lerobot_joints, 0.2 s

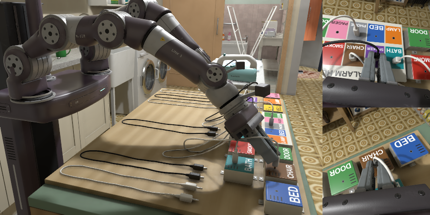R joints 0 56 18 46 -37 19 -134, 759 -233 78, 68 -19 -70, -27 -96 1, 12. L joints -21 49 13 68 -64 13 -105, 692 -11 84, 71 -7 -70, -9 -100 0, 12. Torso joints 681. Base. Camera 701 -860 390, -30 90 -32, 95 32 0
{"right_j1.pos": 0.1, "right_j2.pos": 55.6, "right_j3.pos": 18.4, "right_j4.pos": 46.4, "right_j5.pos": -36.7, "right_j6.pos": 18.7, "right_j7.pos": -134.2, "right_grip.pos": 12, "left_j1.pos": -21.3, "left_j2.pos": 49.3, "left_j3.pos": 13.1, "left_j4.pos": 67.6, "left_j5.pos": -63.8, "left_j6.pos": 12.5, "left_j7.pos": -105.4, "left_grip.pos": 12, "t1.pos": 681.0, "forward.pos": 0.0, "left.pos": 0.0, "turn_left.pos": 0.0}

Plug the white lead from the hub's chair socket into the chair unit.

{"right_j1.pos": 0.1, "right_j2.pos": 55.8, "right_j3.pos": 18.2, "right_j4.pos": 46.5, "right_j5.pos": -36.3, "right_j6.pos": 19.0, "right_j7.pos": -134.6, "right_grip.pos": 0, "left_j1.pos": -21.4, "left_j2.pos": 49.0, "left_j3.pos": 13.8, "left_j4.pos": 67.6, "left_j5.pos": -64.4, "left_j6.pos": 12.6, "left_j7.pos": -104.7, "left_grip.pos": 0, "t1.pos": 680.8, "forward.pos": 0.1, "left.pos": -0.1, "turn_left.pos": 0.0}
